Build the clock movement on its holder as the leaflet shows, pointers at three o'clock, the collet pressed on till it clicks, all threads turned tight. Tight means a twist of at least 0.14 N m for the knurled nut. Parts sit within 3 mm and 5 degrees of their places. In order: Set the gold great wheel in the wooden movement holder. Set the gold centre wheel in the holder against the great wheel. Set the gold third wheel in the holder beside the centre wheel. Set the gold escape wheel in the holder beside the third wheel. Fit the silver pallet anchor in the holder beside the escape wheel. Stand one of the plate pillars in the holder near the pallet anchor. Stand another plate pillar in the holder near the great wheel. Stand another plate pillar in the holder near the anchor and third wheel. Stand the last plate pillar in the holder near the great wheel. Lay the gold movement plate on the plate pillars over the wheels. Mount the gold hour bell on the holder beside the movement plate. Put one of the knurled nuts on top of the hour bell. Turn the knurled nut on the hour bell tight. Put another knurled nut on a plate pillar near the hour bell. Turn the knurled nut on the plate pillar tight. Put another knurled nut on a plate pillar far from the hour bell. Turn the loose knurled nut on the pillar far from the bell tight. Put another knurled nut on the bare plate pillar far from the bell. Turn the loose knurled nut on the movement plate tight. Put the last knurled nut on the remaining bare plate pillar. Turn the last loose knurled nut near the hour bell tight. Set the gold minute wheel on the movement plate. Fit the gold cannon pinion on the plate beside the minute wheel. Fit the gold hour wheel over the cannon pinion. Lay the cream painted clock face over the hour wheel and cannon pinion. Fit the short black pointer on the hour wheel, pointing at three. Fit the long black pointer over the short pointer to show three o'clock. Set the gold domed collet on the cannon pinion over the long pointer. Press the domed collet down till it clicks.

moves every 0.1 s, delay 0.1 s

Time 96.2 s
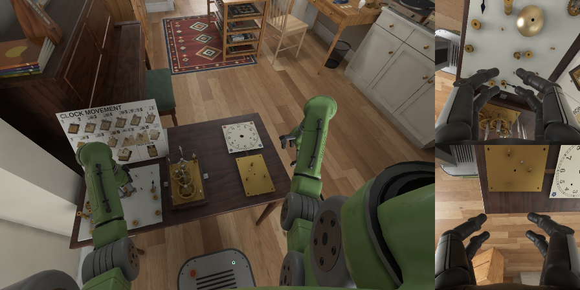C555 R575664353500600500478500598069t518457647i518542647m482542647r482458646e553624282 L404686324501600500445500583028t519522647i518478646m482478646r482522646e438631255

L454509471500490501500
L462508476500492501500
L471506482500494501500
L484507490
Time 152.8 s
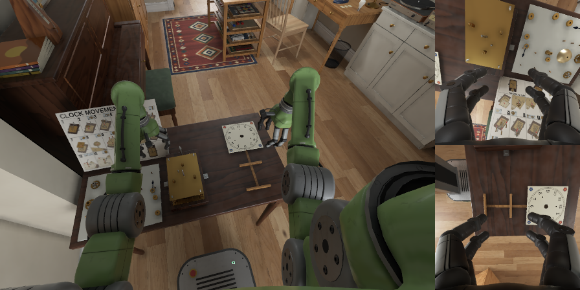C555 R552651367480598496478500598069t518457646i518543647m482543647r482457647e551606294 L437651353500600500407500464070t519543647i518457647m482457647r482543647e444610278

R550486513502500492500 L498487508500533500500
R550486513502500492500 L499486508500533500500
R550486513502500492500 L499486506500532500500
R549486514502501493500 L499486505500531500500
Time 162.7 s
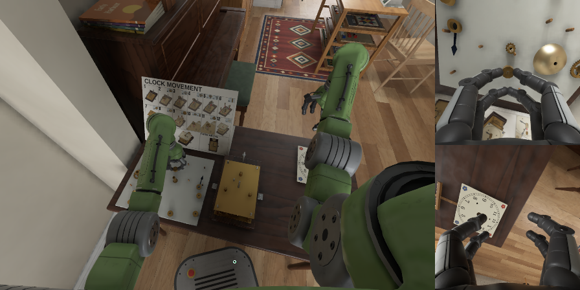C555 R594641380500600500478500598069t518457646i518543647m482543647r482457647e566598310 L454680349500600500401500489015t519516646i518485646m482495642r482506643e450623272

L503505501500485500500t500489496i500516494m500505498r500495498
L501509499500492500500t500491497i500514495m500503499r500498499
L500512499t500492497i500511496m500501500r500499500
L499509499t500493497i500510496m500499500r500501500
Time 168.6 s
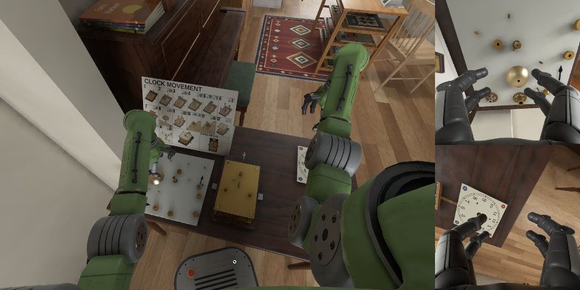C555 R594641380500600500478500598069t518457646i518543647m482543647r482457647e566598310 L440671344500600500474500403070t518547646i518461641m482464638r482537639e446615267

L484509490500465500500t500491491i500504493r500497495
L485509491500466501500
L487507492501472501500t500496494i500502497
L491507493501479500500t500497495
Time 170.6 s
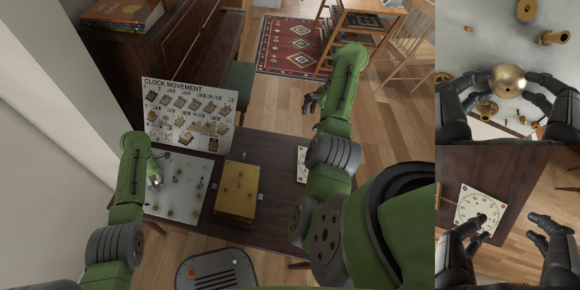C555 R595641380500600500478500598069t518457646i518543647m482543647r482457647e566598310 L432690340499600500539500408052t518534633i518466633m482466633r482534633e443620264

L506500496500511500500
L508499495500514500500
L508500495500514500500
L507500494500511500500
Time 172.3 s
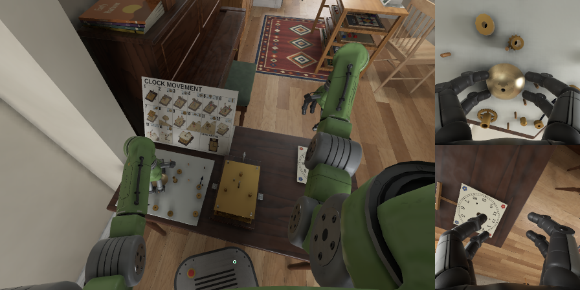C555 R595641379500600500478500598069t518457646i518543647m482543647r482457647e566598310 L437689334500600501514501401055t518534633i518463634m482464634r482534633e445621257

hold
Li500507498m500507498
Li500507499m500507499
L499501496t500497498i500505500m500504500r500497498
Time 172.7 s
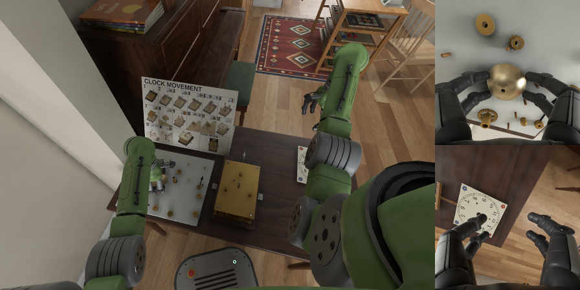C555 R594641379500600500478500598069t518457646i518543647m482543647r482457647e566598310 L437689334500600501514501401054t518534633i518465633m482465633r482534633e445621257

Lt500495498i500502500m500502500r500495498
Lm500501500r500495498
L499501496499500500500t500497499r500496499
Lr500495500
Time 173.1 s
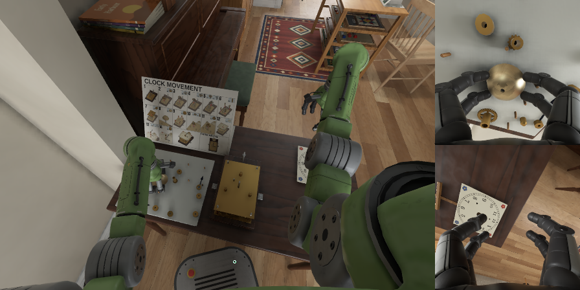C555 R594641379500600500478500598069t518457646i518543647m482543647r482457647e566598310 L437689334500600501514501401050t518530631i518464633m482464633r482530631e445621257

Lr500495500
Lt500496500r500500499
Lt500492500r500501500
Lt500496500
Lt500497498i500508499m500507499r500496499
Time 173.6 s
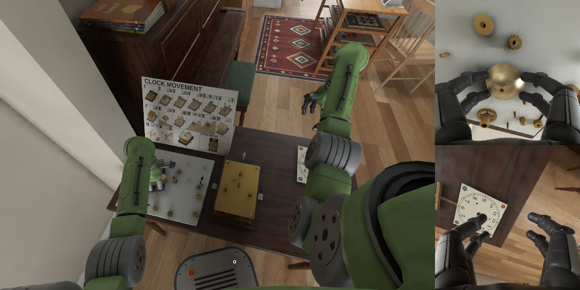C555 R594641380500600500478500598069t518457646i518543647m482543647r482457647e566598310 L437689334500600501514501401048t518527632i518462633m482463633r482528631e445621257

Lt500496498i500511498m500510498r500493498
Lt500496498
hold
L499500499498500500500
L499499500495500499500
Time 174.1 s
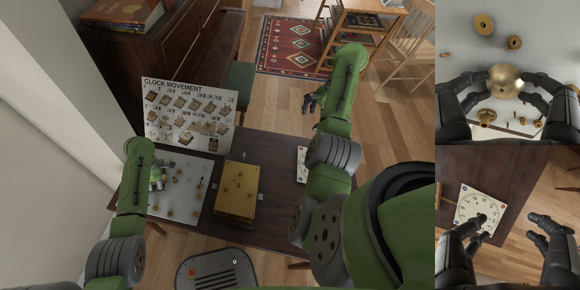C555 R594641380500600500478500598069t518457646i518543647m482543647r482457647e566598310 L437689334500600501514501401048t518527631i518463633m482464633r482526630e445621257

L499498501493500499500
L499497501492500499500
L499497501492500499500
L499496501492500499500
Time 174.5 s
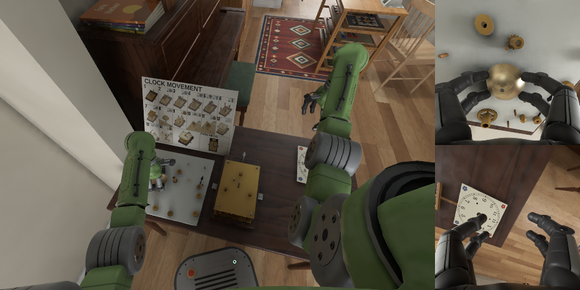C555 R594641380500600500478500598069t518457646i518543647m482543647r482457647e566598310 L437688335501600492513492401048t518527631i518463634m482464633r482527631e445619263

L499497500495500499500
hold
hold
hold
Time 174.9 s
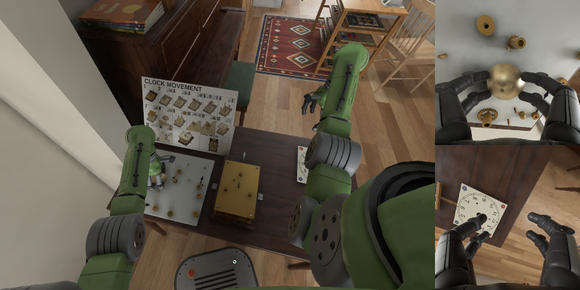C555 R594641380500600500478500598069t518457646i518543647m482543647r482457647e566598310 L437687335502599485513485402047t518528631i518464634m482465633r482527631e444616268

hold
L498500507
L497500515
L496500520
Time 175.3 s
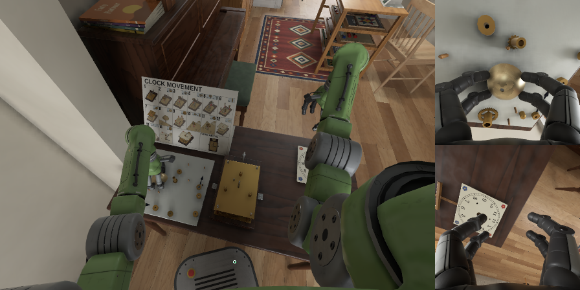C555 R594641380500600500478500598069t518457646i518543647m482543647r482457647e566598310 L436687336502599485513485402047t518528631i518465633m482465633r482527631e444616269

L496500519t500494497i500507499m500507499
L496500519
L497501517
L498501509502500500500
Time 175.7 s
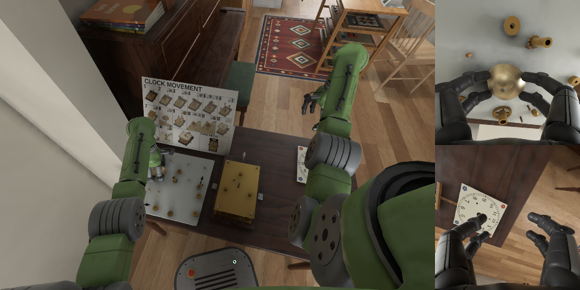C555 R594641380500600500478500598069t518457646i518543647m482543647r482457647e566598310 L435687344502599484513484402047t518528631i518466633m482466633r482527631e443614278

L499502502504500500500
L499502498505500501500
L499502498504500501500
hold
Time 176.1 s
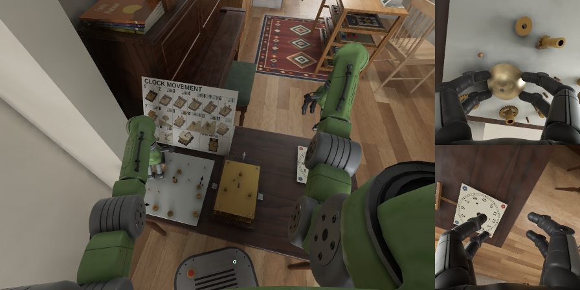C555 R594641380500600500478500598069t518457646i518543647m482543647r482457647e566598310 L435687347501599489513489402047t518528631i518465633m482466633r482527631e443615278

hold
Lt500496498i500505499m500505499r500495499
L500500499t500498500i500502500m500502500r500498500
L500499499t500501500i500500501m500499501r500501500
L499497499i500498502m500498502
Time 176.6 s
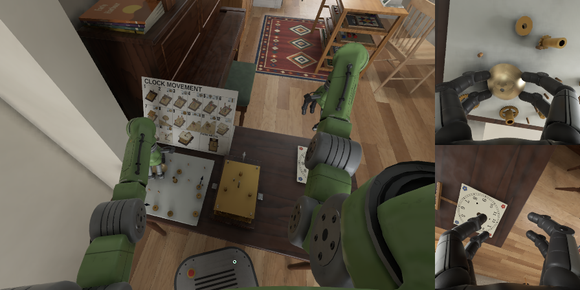C555 R594641380500600500478500598069t518457646i518543647m482543647r482457647e566598310 L435688347501600491513491401047t518528631i518465634m482466634r482528631e443616276

L499495499t500502500i500497504m500497504r500502500
L499493499t500503500i500497504m500497504r500503500
L500490498t500505503i500495507m500495507r500508505
L500487498t500511508r500509508
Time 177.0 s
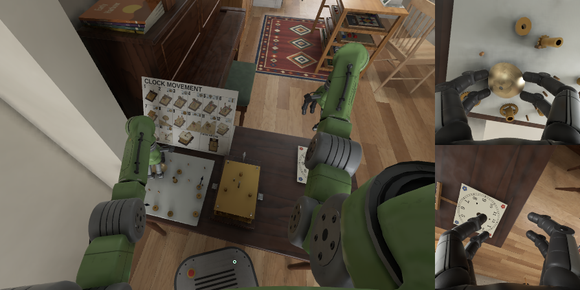C555 R595641379500600500478500598069t518457646i518543647m482543647r482457647e566598310 L435685347501600491513491401054t518531632i518462638m482462638r482530631e443615276

L500491498t500507507i500500502m500500502
Lt500503503i500503497m500503497
Lt500499500
hold
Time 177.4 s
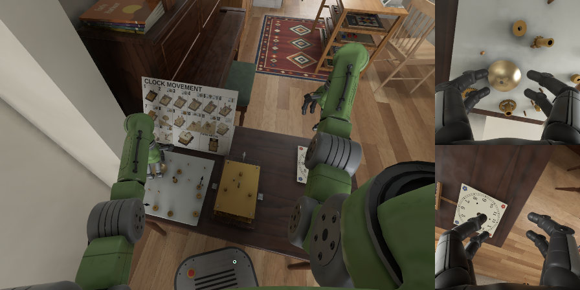C555 R594641380500600500478500598069t518457646i518543647m482543647r482457647e566598310 L435683347501600491513491401061t518539639i518461640m482461640r482539639e443614276

L499500500500503499500t500498498i500502497m500502497r500497497
L499501503496521497500t500496499i500505500m500505500r500494500
L499501505493541495500t500488497i500516497m500516497r500484497
L499500504495550493500t500499499i500500499m500500499r500500499
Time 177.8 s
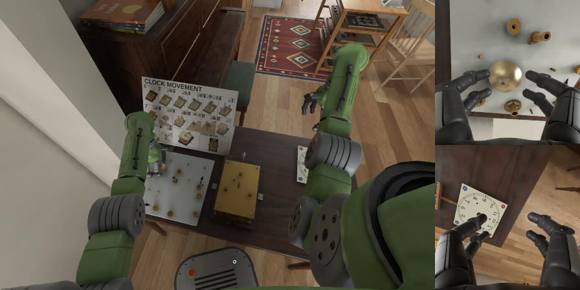C555 R594641380500600500478500598069t518457646i518543647m482543647r482457647e566598310 L435683348501599486492486401054t518535637i518465638m482465638r482534638e443613279

L499500501499552492500t500496500i500509497m500509497r500492497
L499499499501552491500t500506500i500493499m500493499r500507499
L500499498501552491500t500500499i500501498m500501498r500499498
L499499498501551491500t500504499i500493500m500493500r500507500
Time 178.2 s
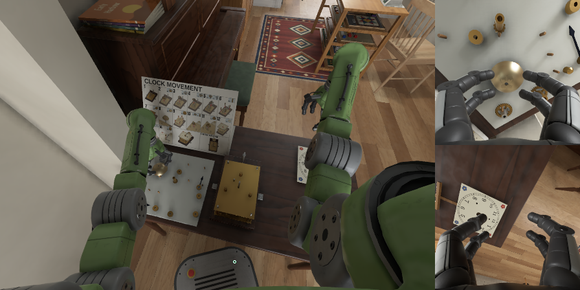C555 R594641379500600500478500598069t518457646i518543647m482543647r482457647e566598310 L435683348501599483424490436047t518533636i518470636m482470636r482530635e443614282

L499500499500548492500
L499505499500530495500
L500508498t500500499
L500509497
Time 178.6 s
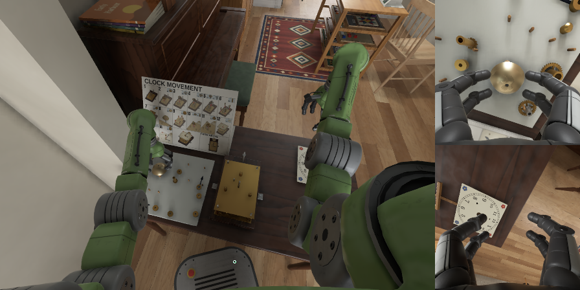C555 R595641379500600500478500598069t518457646i518543647m482543647r482457647e566598310 L434685348501599483401499486054t518535636i518465636m482465636r482535635e442617282

L500510496500500500500t500501500
L499508497
Re500499501 L499506497e500508500
hold
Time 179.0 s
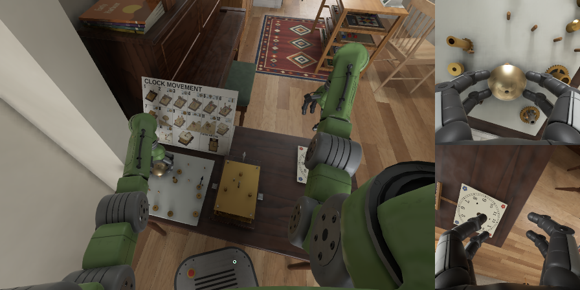C555 R595641379500600500478500598069t518457646i518543647m482543647r482457647e566598310 L434688348501598483401498487055t518536635i518465636m482465636r482535635e443618282

L499502498
hold
hold
Lt500498498i500502496r500497496
Lt500494495i500505495r500495495
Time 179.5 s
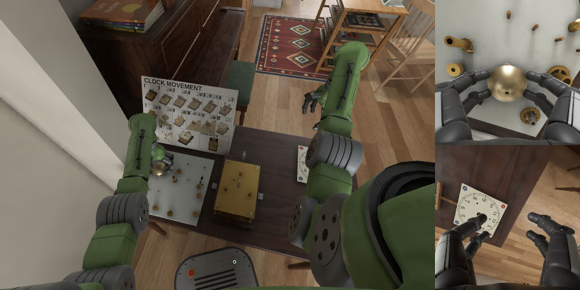C555 R594640380500600500478500598069t518457646i518543647m482543647r482457647e566597310 L434688348501599483401499487055t518536635i518465636m482465635r482535635e442619281

Lr500498498
Li500500499r500501502
Lt500502503i500503499m500504499r500496499
Lt500500503i500506499m500508498r500492497
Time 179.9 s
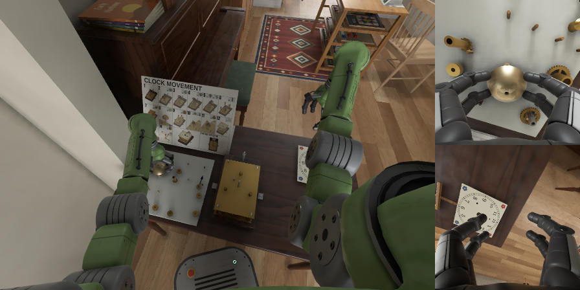C555 R594640380500600500478500598069t518457646i518543647m482543647r482457647e566597310 L434688348501599483401499487049t518532631i518467632m482464635r482534633e442619281

hold
Lt500497499i500506498m500507498r500493496
Lr500493497
hold
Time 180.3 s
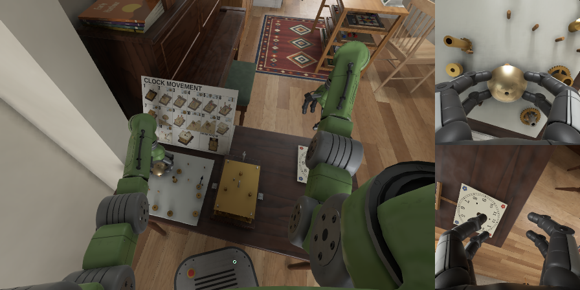C555 R594640380500600500478500598069t518457646i518543647m482543647r482457647e566597310 L434688347501599483401499486048t518532633i518468632m482466634r482532632e442619281

hold
L500498499
L500496499501500500500
L499493499502500500500
L499490499504500500500
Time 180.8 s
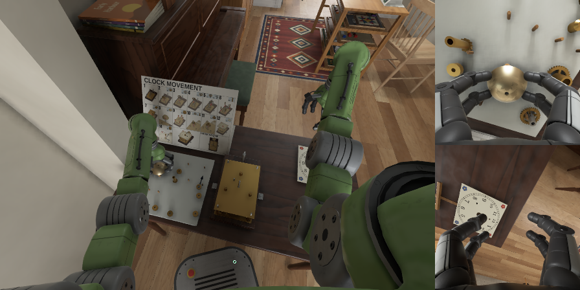C555 R594640379500600500478500598069t518457646i518543647m482543647r482457647e566597310 L435687347501599483401499486048t518532633i518468632m482466634r482532631e443619281

L500487499507500500500
L500485498509500500500
L500484498509500500500
L499484499508500500500
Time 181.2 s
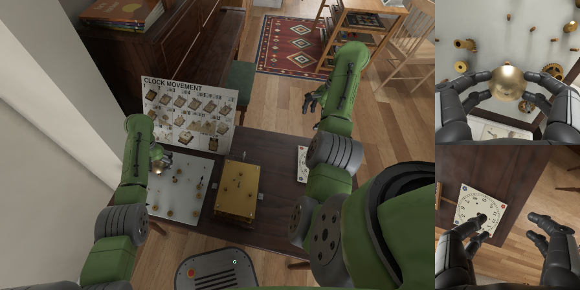C555 R595640379500600500478500598069t518457646i518543647m482543647r482457647e566597310 L435682347501600494401500486048t518532633i518468632m482466634r482532631e443621275

L499490499505500500500
hold
hold
hold
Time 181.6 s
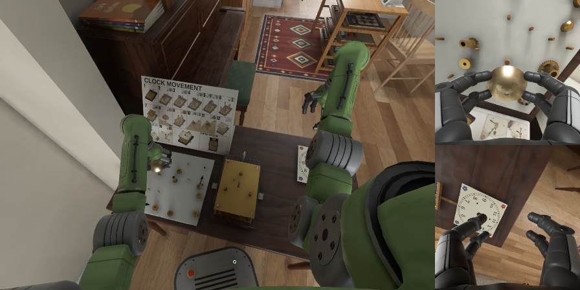C555 R595640380500600500478500598069t518457646i518543647m482543647r482457647e566597310 L435679348500600500401500486048t518532633i518468632m482466634r482532631e444622271

hold
hold
L513495501500502500500
L526492504500503500500t500497499m500505499
L535490506500504500500
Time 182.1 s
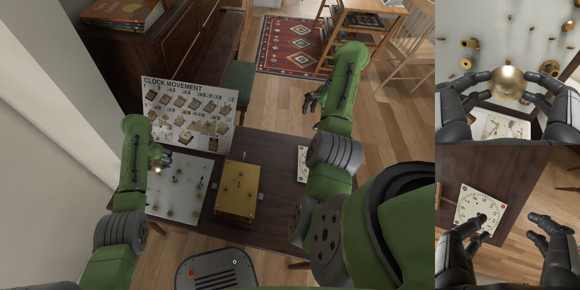C555 R595640380500600500478500598069t518457646i518543647m482543647r482457647e567597310 L437678348500600500401500487048t518532633i518468632m482466634r482532631e444622271

L540489506500505500500
L541488506500506500500
L541488507500505500500
L541488507500505499500
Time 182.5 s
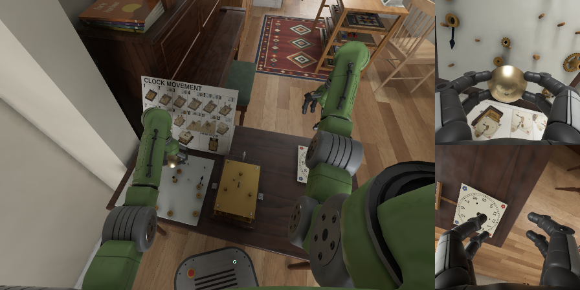C555 R594640379500600500478500598069t518457646i518543647m482543647r482457647e566597310 L453674351500600500400500495048t518532633i518468632m482466634r482532631e450619274

L541488507500505499500
L540488506500505500500
L541488506501506500500
L541488506501506499500
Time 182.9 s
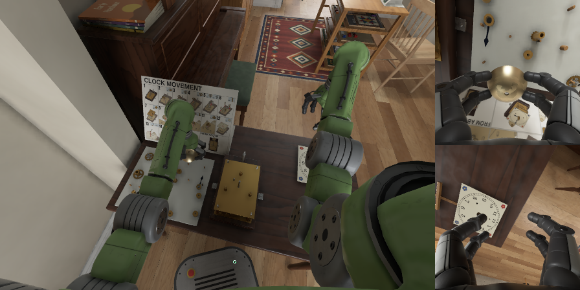C555 R594640379500600500478500598069t518457646i518543647m482543647r482457647e566597310 L471669355499600499400499502048t518532633i518468632m482466634r482532631e457614279

L541488506500505499500
L540487506500505499500
L540487506500505499500
L540487506500505499500
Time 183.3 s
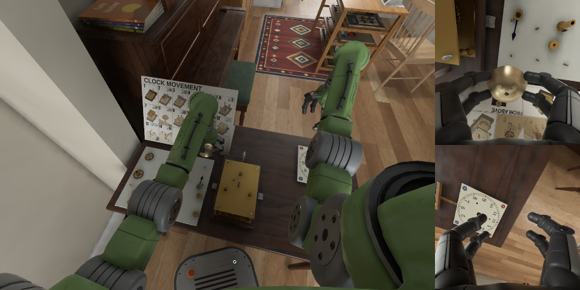C555 R594640379500600500478500598069t518457646i518543647m482543647r482457647e566597310 L489665358500600500401500510048t518532633i518468632m482466634r482532631e465609285

L541487506501505499500
L541490506501505500500
L540494506501505500500
L533498505501505499500
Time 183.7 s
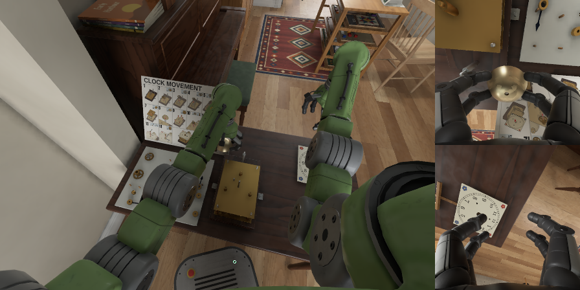C555 R594640379500600500478500598069t518457646i518543647m482543647r482457647e566597310 L507660361499600499402500518048t518532633i518468632m482466634r482532631e475601291

L524501503501504499500
L512502501
hold
hold
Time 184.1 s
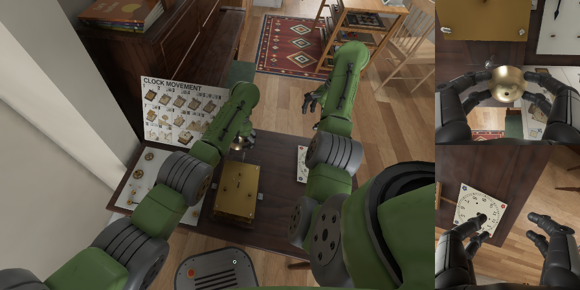C555 R594641379500600500478500598069t518457646i518543647m482543647r482457647e566597309 L518661363499600500403500523048t518532633i518468632m482466634r482532631e481597295

hold
hold
hold
L505499491501500499500
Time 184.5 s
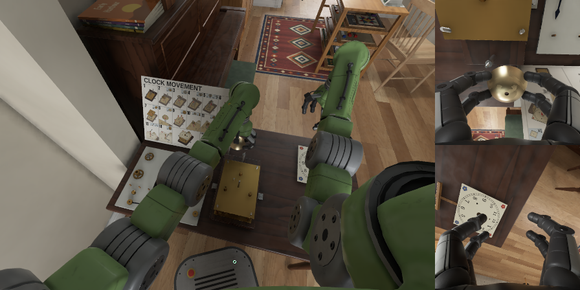C555 R594640379500600500478500598069t518457646i518543647m482543647r482457647e566597310 L518661363500600500403500523048t518532633i518468632m482466634r482532631e481597295

L511498484
L514499480501500499500
L514500481502500498500
L510506486
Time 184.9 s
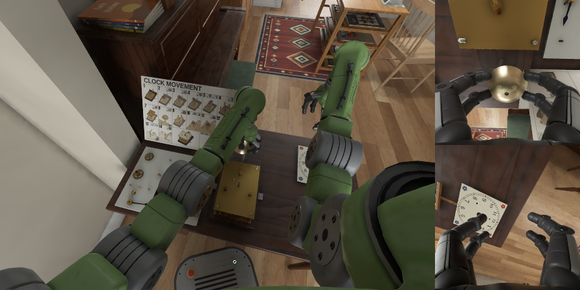C555 R594640379500600500478500598069t518457646i518543647m482543647r482457647e566597310 L523661357502600502403501523048t518532633i518468632m482466634r482532631e482600290

L505511492
L502514496
L500514498
L499510499
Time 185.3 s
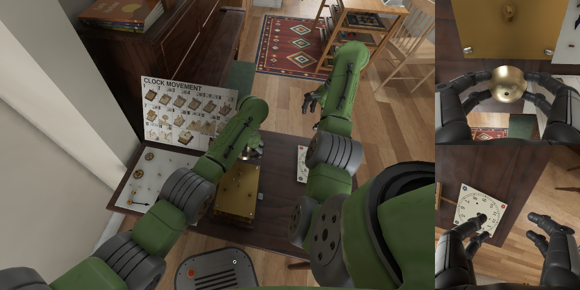C555 R594641379500600500478500598069t518457646i518543647m482543647r482457647e566597310 L526666354502600503403502523048t518532633i518468632m482466634r482532631e482603288

L499505499
L499502498
L499502498
L499503499
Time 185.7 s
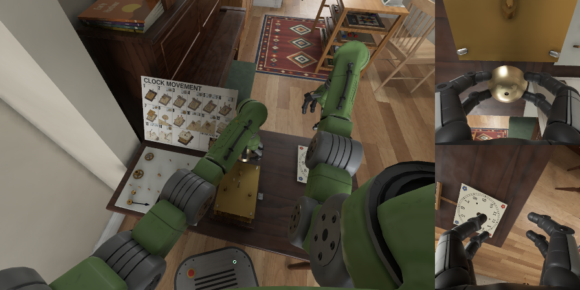C555 R594640379500600500478500598069t518457646i518543647m482543647r482457647e566597310 L526669354502600503403502523048t518532633i518468632m482466634r482532631e482605288

L499503499
hold
hold
hold
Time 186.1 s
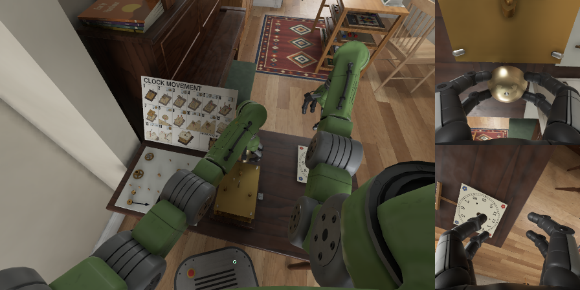C555 R594640379500600500478500598069t518457646i518543647m482543647r482457647e566597310 L526670355503600503403502523048t518532633i518468632m482466634r482532631e482605287

hold
hold
hold
L498499498
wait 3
L499502499
L499506499
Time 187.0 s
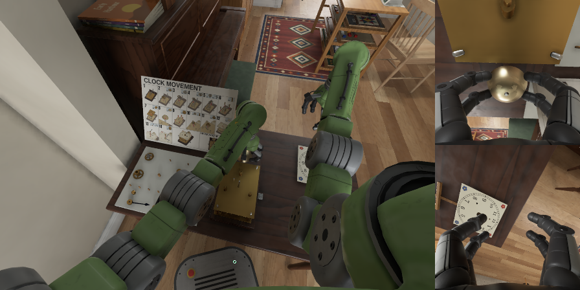C555 R594640379500600500478500598069t518457646i518543647m482543647r482457647e566597310 L526670354503600503403502523048t518532633i518468632m482466634r482532631e482605287

L499507499
L499505499
L499502498
L499500498
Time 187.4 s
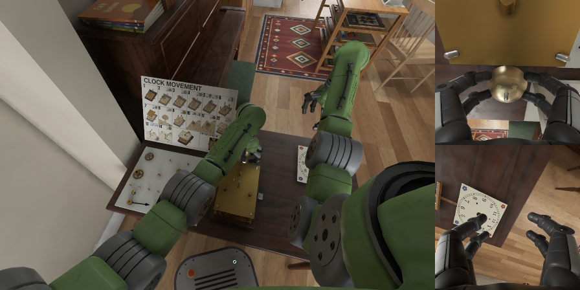C555 R594640379500600500478500598069t518457646i518543647m482543647r482457647e566597310 L526673354502600503403502523048t518532633i518468632m482466634r482532631e482606287

hold
hold
Lt500498500i500503499m500503500r500497499
Lt500500501i500501500m500501500r500499500
L499498499t500501501i500499501m500499501r500501501
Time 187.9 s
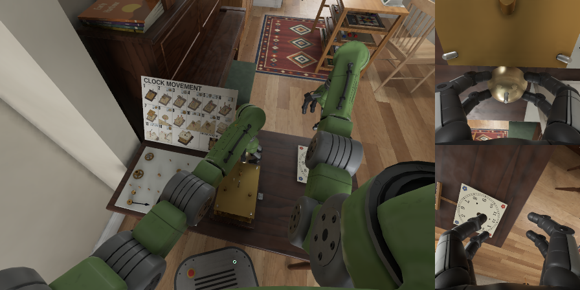C555 R594640379500600500478500598069t518457646i518543647m482543647r482457647e566597310 L526674354503600503403502523048t518532633i518468632m482466634r482532631e482606287

L499497499t500502502i500498503m500498503r500502503
L499497499t500503504i500498504m500498504r500502504
L499496498i500497505m500497505r500503505
L499494498t500505507i500494508m500495506r500506508
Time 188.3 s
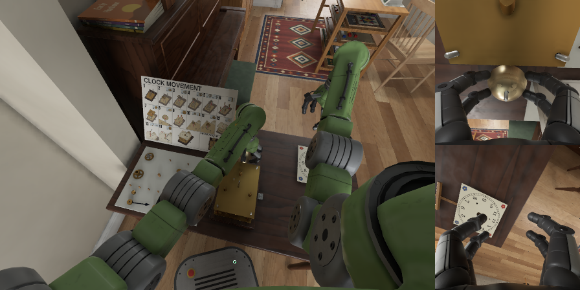C555 R594640379500600500478500598069t518457646i518543647m482543647r482457647e566597310 L526673355503600503403502523054t518535636i518465635m482463637r482535635e482606288

L500491499m500497504
L500485499
L499478498i500499501m500500501
L499475498
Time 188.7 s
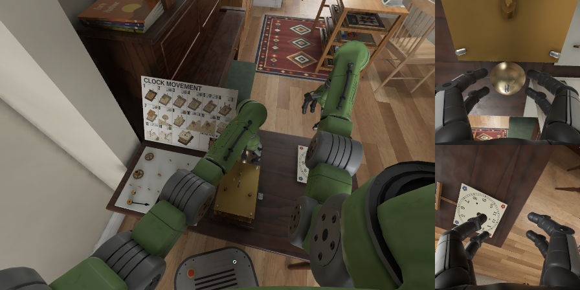C555 R594640379500600500478500598069t518457646i518543647m482543647r482457647e566597310 L526668354503600503403502523064t519539642i518459642m482459642r482541642e482605287

L499475499t500501500
L499484499
Lt500501500
hold
